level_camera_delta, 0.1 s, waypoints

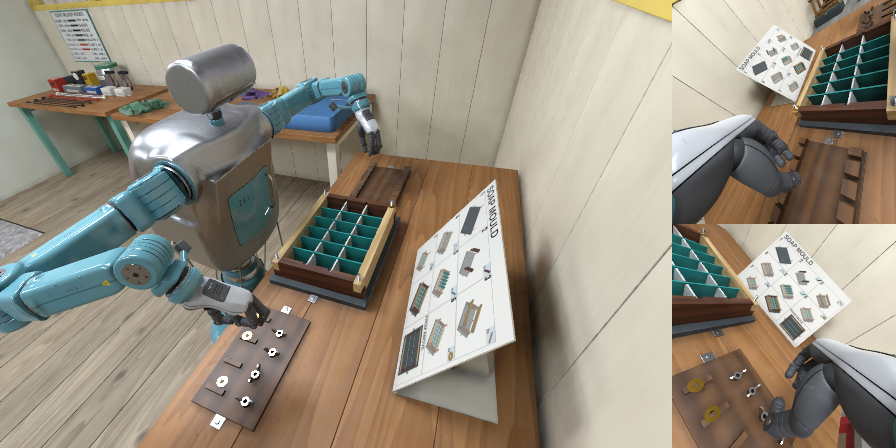R -219 529 353, 1 100 1, 99 -1 -10, 20, tips 16 23 106, 17 71 107, 6 44 74. L 81 490 1008, 0 100 0, -55 0 84, 18, tips 15 -30 124, 21 -63 126, 4 -63 125. Base. Camera 660, -4 63 78, 100 7 0

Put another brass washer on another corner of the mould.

R455509461499512501500t500500501i500499501m500500499 L500501500500500500501t499500500i500499500 B500500500
